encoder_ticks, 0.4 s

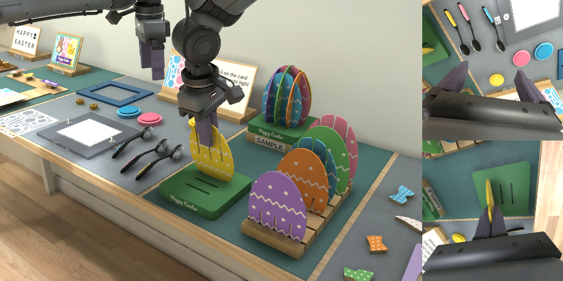R joints 67 4 -120 98 -56 -37 60, 294 33 130, 17 10 -98, -85 -49 -19, 6. L joints -29 -4 9 131 7 -101 -16, 254 299 204, 0 0 -100, 0 100 0, 94. Torso joints 773. Base. Camera 14 -620 491, 36 81 -46, 92 -39 1
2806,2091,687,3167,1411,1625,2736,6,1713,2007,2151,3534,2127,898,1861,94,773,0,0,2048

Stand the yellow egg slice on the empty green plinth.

2807,2009,746,2958,1298,1870,2670,0,1712,2007,2151,3536,2127,897,1861,94,773,0,0,2048
